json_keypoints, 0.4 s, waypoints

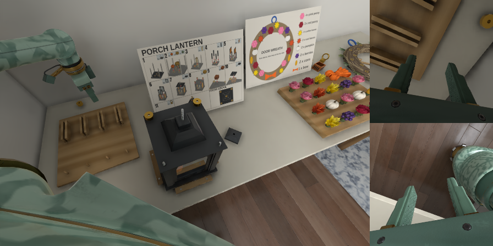R 300 -370 201, 1 0 -100, -99 12 -1, 48. L 419 558 103, 0 -1 -100, 53 85 -1, 46. Base. Head 24 55. Camera 143 29 574, 52 23 -82, 40 -92 0
{"right": {"points": [299.6, -369.8, 321.1, 334.1, -373.8, 201.3, 266.5, -365.4, 200.9]}, "left": {"points": [419.6, 559.1, 223.4, 436.6, 586.2, 103.2, 401.7, 530.0, 103.7]}, "base": [0.0, 0.0, 0.000], "head": [0.413, 0.964]}

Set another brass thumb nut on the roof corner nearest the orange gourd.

{"right": {"points": [299.6, -369.9, 321.0, 334.1, -373.9, 201.2, 266.4, -365.5, 200.9]}, "left": {"points": [412.4, 622.3, 200.3, 415.6, 655.0, 80.3, 408.4, 589.2, 80.4]}, "base": [0.0, 0.1, 0.000], "head": [0.413, 0.962]}
